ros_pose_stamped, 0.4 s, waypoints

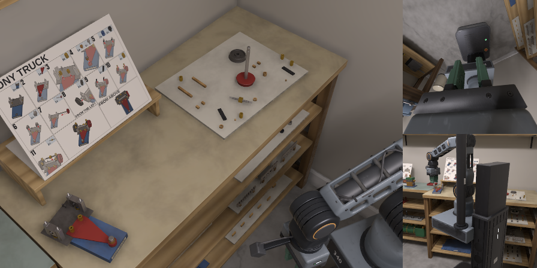R 371 2 239, 0 0 -100, 1 -100 0, 26. Base. Camera 737 343 1186, -25 -60 -76, -92 38 0
pose: {position: {x: 0.3707, y: 0.0020, z: 0.2388}, orientation: {x: 1.000, y: 0.004, z: 0.001, w: 0.000}}
gripper: {position: 0.0264}
base: {forward: 0.0000, left: 0.0000, turn_left: 0.000}

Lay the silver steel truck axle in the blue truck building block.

pose: {position: {x: 0.3711, y: 0.0018, z: 0.2385}, orientation: {x: 1.000, y: 0.004, z: 0.003, w: -0.001}}
base: {forward: 0.0295, left: -0.0017, turn_left: -0.116}
